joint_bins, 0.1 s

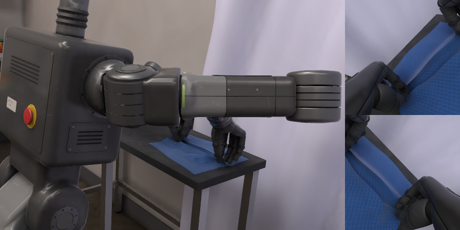R joints 106 46 -109 129 47 -68 84, 449 -121 19, 0 0 -100, 98 20 0, 0, tips 16 37 123, 21 50 125, 5 49 124, -12 47 122, -28 49 109. L joints 76 36 -76 125 40 -88 70, 454 64 18, 1 0 -100, -98 22 -1, 0, tips 13 -43 122, 21 -50 125, 4 -63 124, -13 -52 121, -28 -54 109. Torso joints 192. Base. Camera -380 -809 445, 65 71 -28, 75 -66 7

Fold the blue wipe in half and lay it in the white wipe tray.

129 128 129 128 130 127 127 0 128 128 128 128 128 128 128 128 128 128 128 128 128 128 128 129 128 129 128 129 127 128 0 128 128 128 128 128 128 128 128 128 128 128 128 128 128 128 128 128 128 128
